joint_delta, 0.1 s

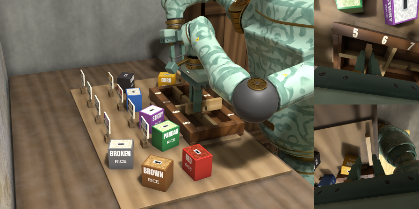R joints 80 108 -64 140 -100 94 91, 314 -373 88, 1 25 -97, -100 -5 -3, 28. L joints 93 11 -75 111 132 -133 -34, 416 -22 78, 0 0 -100, -1 -100 0, 11. Torso joints 209. Base. Camera 865 855 541, -32 -85 -42, -93 36 -1

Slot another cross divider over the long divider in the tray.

R488529459485506457511500 L498502501501498500499489 B500500500
